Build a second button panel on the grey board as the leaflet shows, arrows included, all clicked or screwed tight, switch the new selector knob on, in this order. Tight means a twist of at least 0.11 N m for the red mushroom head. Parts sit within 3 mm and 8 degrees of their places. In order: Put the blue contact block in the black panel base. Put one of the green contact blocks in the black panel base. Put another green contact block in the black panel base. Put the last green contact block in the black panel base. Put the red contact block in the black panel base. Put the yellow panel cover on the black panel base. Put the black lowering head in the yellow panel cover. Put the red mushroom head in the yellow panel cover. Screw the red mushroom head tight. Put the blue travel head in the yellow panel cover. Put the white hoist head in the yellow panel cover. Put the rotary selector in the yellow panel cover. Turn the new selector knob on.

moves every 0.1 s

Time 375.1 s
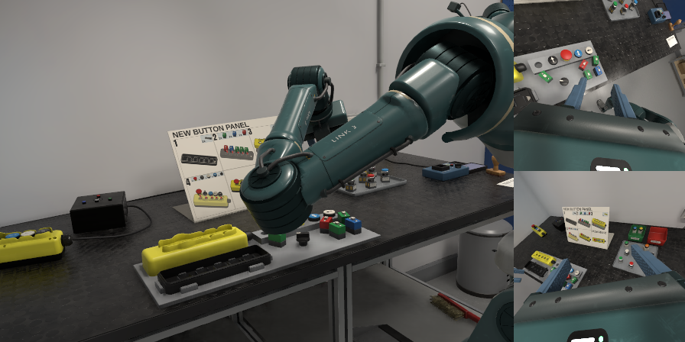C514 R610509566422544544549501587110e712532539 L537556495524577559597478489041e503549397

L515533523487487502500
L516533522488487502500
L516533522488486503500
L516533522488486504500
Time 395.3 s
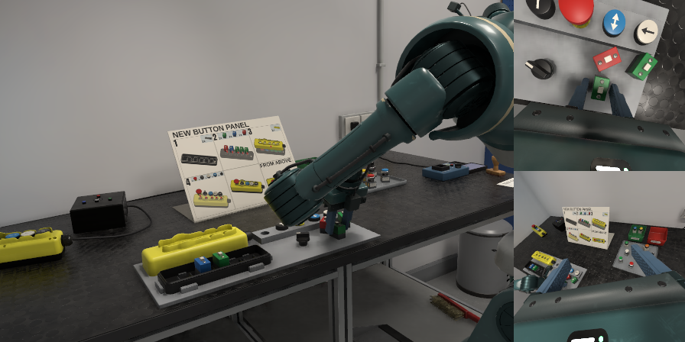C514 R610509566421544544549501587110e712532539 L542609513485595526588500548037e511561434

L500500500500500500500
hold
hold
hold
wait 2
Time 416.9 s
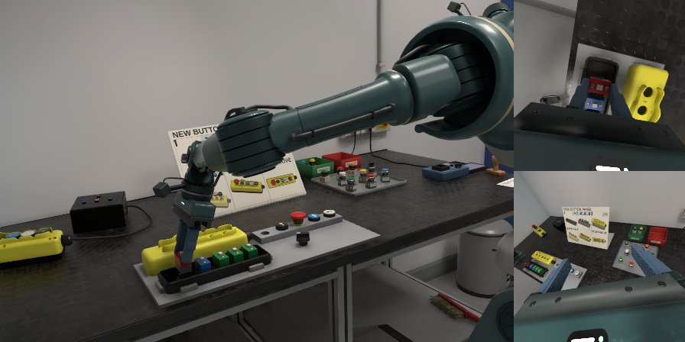C514 R610509566421544544549501587110e712532539 L452599464471595486452499588037e495530403

L500511502
L501514502
L501513501
L500513500
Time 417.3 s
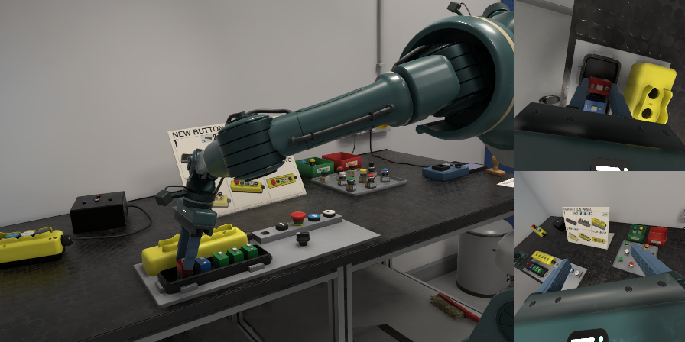C514 R610509566421544544549501587110e712532539 L453604464471595485452499588037e495532405

L500513500
L500514500
L500518500
L500519500
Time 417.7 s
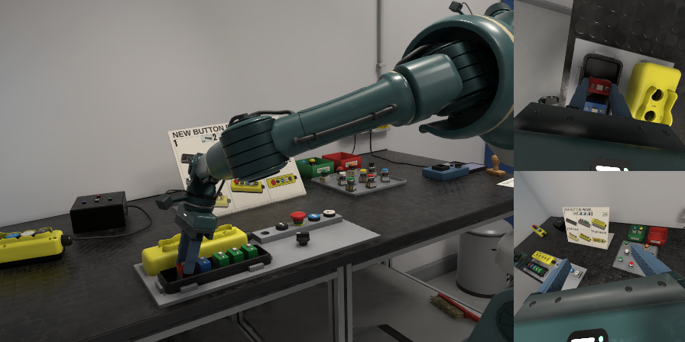C514 R611509566421543544549501587110e712532539 L453606464471594485452499588037e495533406

L500518500
L500513500
L500507500
L500500500
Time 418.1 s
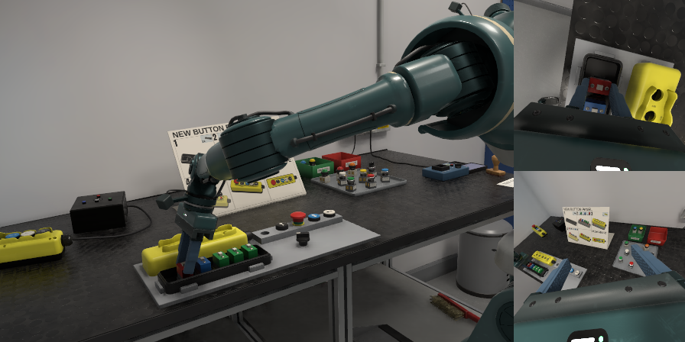C514 R610509566421544544549501587110e712532539 L453606464471594485452499588037e495533406

L500495500
L500494500
L500494501
L500497501
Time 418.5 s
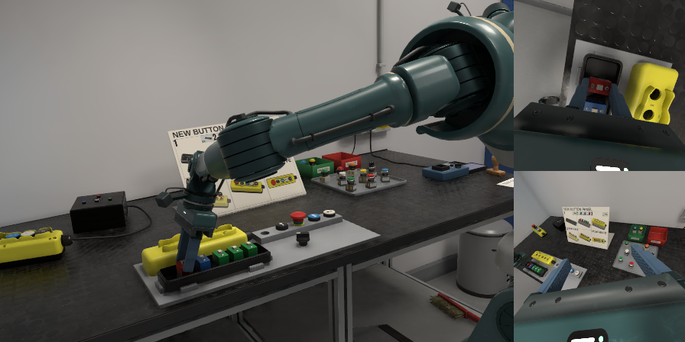C514 R610509566421544544549501587110e712532539 L453604464471595485452499588037e495533405

hold
hold
L500502500
L500505500500500499510
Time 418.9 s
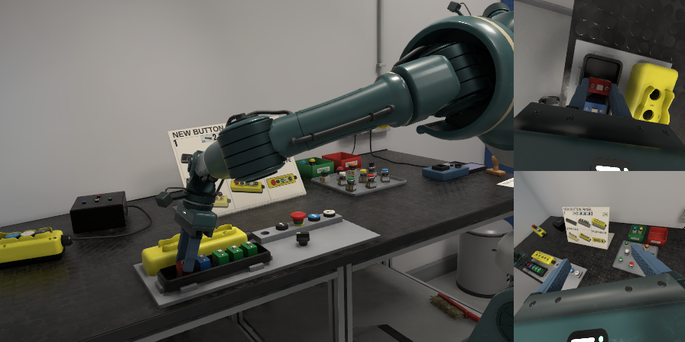C514 R610509566421544544549501587110e712532539 L452605464471595485452499588037e495533405

L500505500500500499507
hold
hold
hold
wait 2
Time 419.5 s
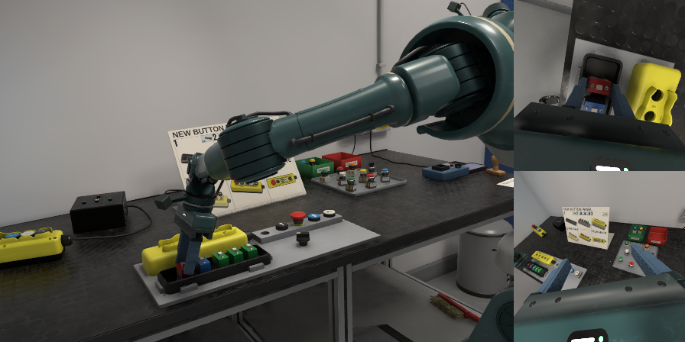C514 R610509566421544544549501587110e712532539 L452606464472595485452499588044e495533405

L500490500
L500478502
L500470513
L501471525500500501540
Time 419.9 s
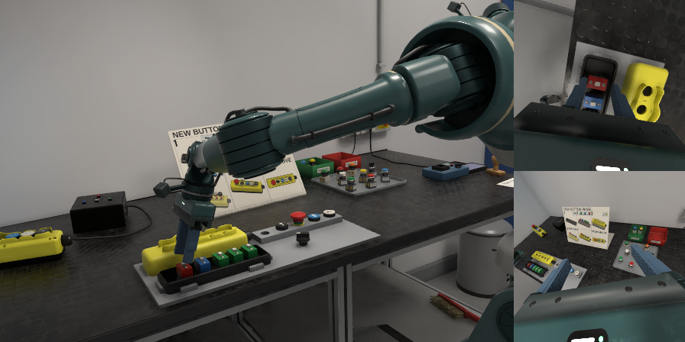C514 R610509566421544544549501587110e712532539 L452598466472595485452499588044e495531405

L502481537499500502540
L501492544499500502540e498501543
L502499548499500502532
L502501546499500502500
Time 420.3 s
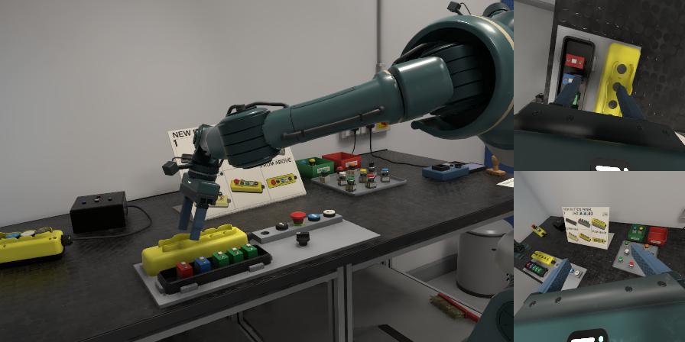C514 R610509566422544544549501587110e712532539 L454593483469594484452499588070e494531422

L502506536499500502500
L501510523
L500508511
hold
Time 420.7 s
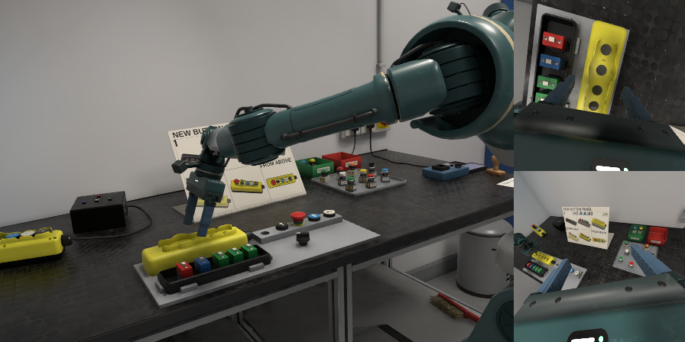C514 R610509566422544544549501587110e712532539 L454596494468593483452499587084e497533434

hold
L500500500500500500500
hold
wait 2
L501509500
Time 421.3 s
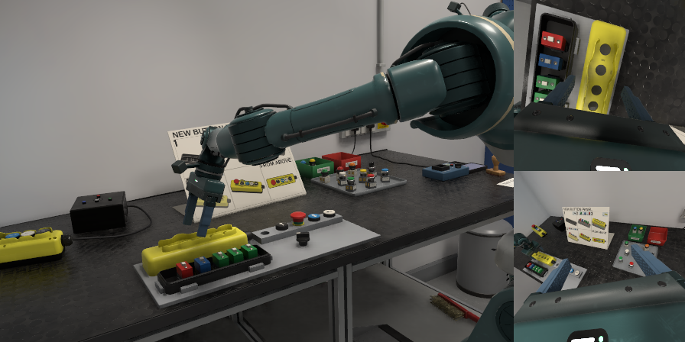C514 R610509566421544544549501587110e712532539 L454596495468593483452499587084e497533434

L501519500
L501525500
L500525500
L500524500
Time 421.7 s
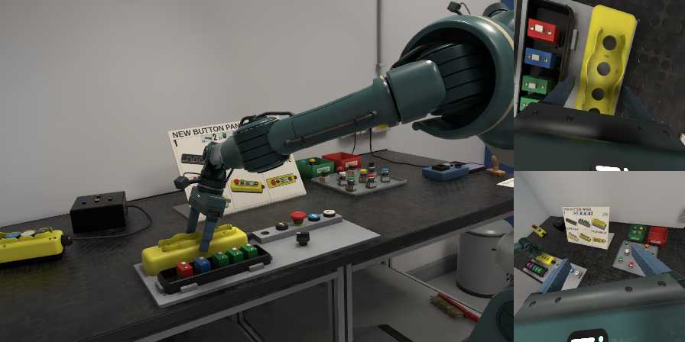C514 R610509566421544544549501587110e712532539 L454606494468593483451499587084e499537436

L500521501
L501513500
hold
hold
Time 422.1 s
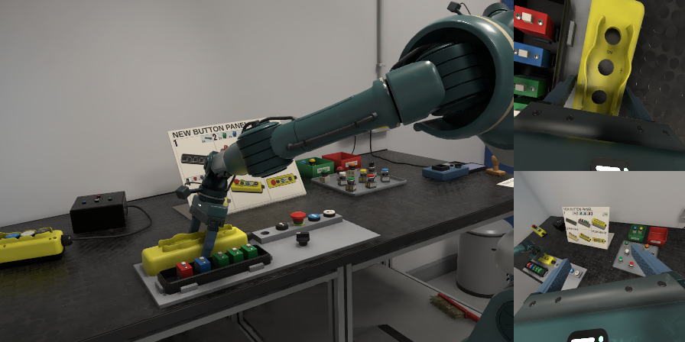C514 R610509566421544544549501587110e712532539 L455611495468593483452499587084e500540437

L500500500500500500479
hold
hold
hold
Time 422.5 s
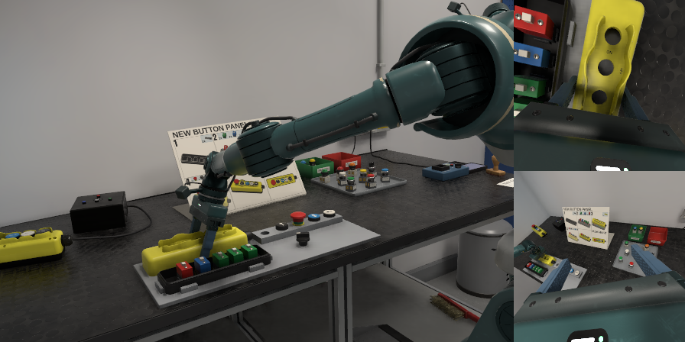C514 R610509566421544544549501587110e712532539 L455611495468593483451499587074e500540437

hold
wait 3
L501490499
L503479496
L508471487
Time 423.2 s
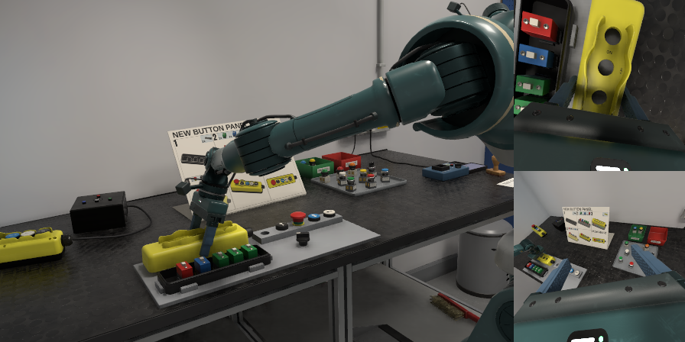C514 R610509566422544544549501587110e712532539 L455607494468593483452499588074e499538435

L515470476
L520475468
L523483464
L524492463
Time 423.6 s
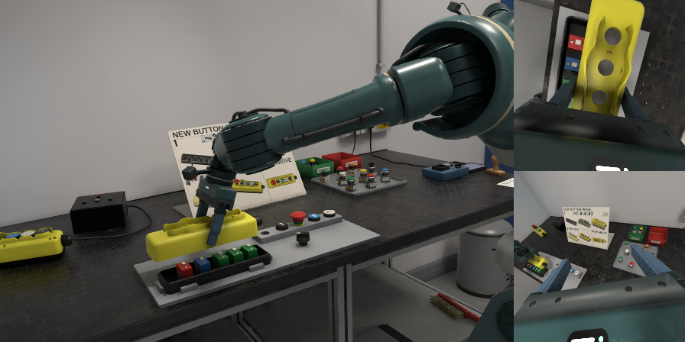C514 R610509566421544544549501587110e712532539 L463597482467593484452498588074e495533418

L521500467
L513511479
L505519492
L501515499
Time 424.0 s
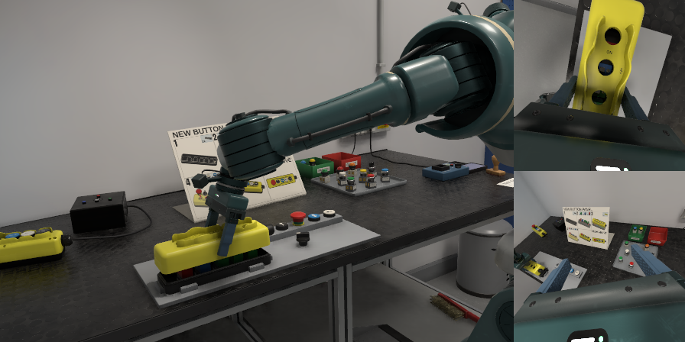C514 R610509566421544544549501587110e712532539 L468600472468593483452499587074e495533409

hold
hold
hold
hold
hold
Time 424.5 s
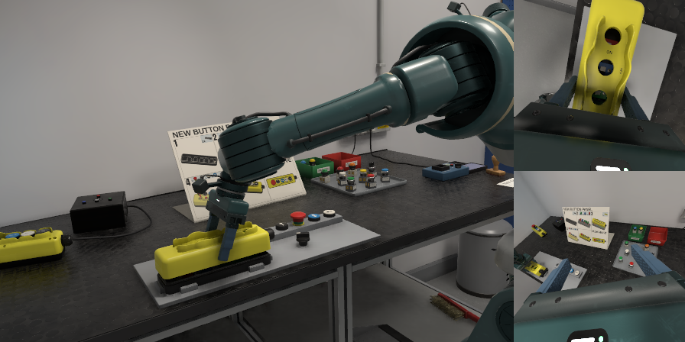C514 R610509566421544544549501587110e712532539 L468602472468593483452499587074e495534409

hold
L500506500
L500513501
L501516500
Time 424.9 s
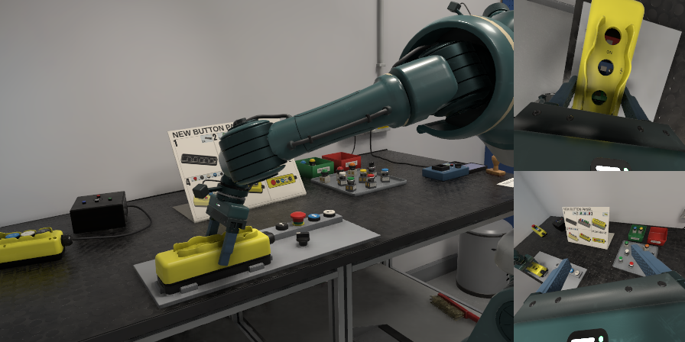C514 R610509566422544544549501587110e712532539 L468605473468593483451499587074e495535410

L501515500
L500517500
L500523499
L500523500
